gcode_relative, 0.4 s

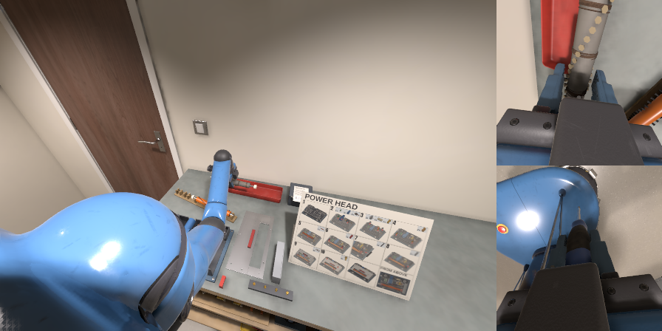R 139 -220 618, 0 0 -100, -9 -100 0, 30. L 607 597 931, 35 14 -93, -86 -35 -38, 40. Base. Head 40 36. Camera 98 57 1575, 62 52 -59, 64 -77 0

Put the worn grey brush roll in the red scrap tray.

T1 G91 G1 X0.0 Y0.0 Z0.0 A0.0 B0.0 C0.0 S0.1
T2 G91 G1 X8.5 Y-5.3 Z-2.4 A0.0 B0.0 C0.0 S29.8
M100 (base) 0.0 -0.1 0.1
